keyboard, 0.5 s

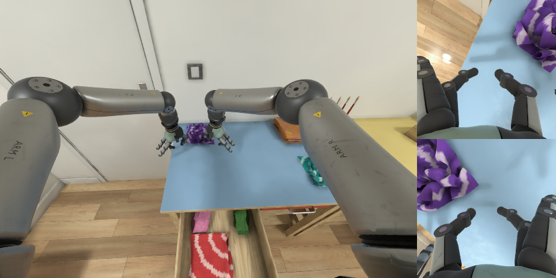R 37 551 559, 1 98 20, 89 8 -45, 40, tips 0 -30 145, 23 99 133, 0 28 147, -23 103 129. L -170 552 531, -1 98 20, 89 -8 45, 30, tips 0 25 145, 23 -101 131, 0 -23 146, -23 -101 131. Base. Camera 1412, 0 69 72, 100 0 0

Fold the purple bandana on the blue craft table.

R> a24 f6 w40 i3 q17 l5 x1 L> a7 f1 w40 i3 e18 j4
